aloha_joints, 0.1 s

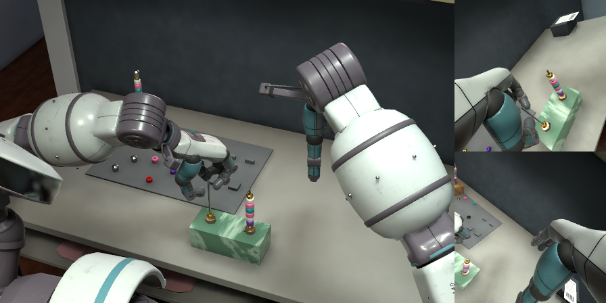R joints 97 78 -22 125 -99 98 -140, 590 -403 306, 0 0 -100, 100 0 0, 119, tips 21 -14 152, 30 130 154, 6 130 155. L joints 112 18 -68 120 54 -89 52, 609 -175 135, 2 -1 -100, -77 64 -2, 8, tips 24 -38 133, 26 -78 135, 9 -54 92. Torso joints 270. Base. Camera -407 -519 1071, 76 22 -61, 26 -96 -3
[1.955, 0.321, -1.185, 2.096, 0.949, -1.561, 0.913, 0.06, 0.024, -0.038, 0.133, 0.026, -0.078, 0.135, 0.009, -0.054, 0.092, 1.690, 1.356, -0.391, 2.188, -1.720, 1.702, -2.451, 1.00, 0.021, -0.014, 0.152, 0.030, 0.130, 0.154, 0.006, 0.130, 0.155, 0.270, 0.000, 0.000, 0.000]

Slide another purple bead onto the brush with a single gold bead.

[1.985, 0.340, -1.137, 2.069, 1.004, -1.575, 0.875, 0.06, 0.024, -0.038, 0.133, 0.026, -0.078, 0.135, 0.009, -0.054, 0.092, 1.692, 1.353, -0.392, 2.187, -1.722, 1.705, -2.451, 1.00, 0.021, -0.014, 0.152, 0.030, 0.130, 0.154, 0.006, 0.130, 0.155, 0.270, 0.000, 0.000, 0.000]
